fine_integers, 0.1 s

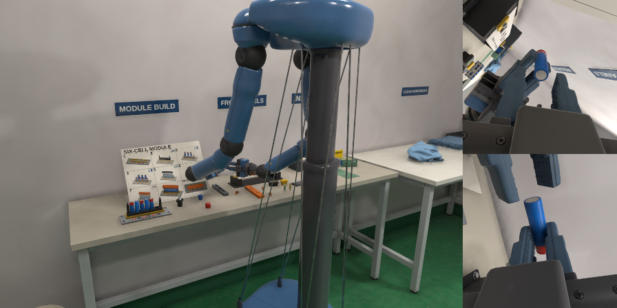R 464 -99 135, 100 9 0, 1 -10 100, 17. L 466 -36 141, 9 -99 -10, 55 -3 84, 33. Base. Camera -651 1222 645, 62 -75 -25, -77 -63 -1
46358,-9887,13479,12440,12325,13455,1701,46564,-3557,14057,15897,5499,-3593,3303,0,0,0

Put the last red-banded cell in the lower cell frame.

46372,-9921,13483,12443,12313,13464,1315,46815,-4878,13829,15906,5499,-3598,3303,6,-17,-3
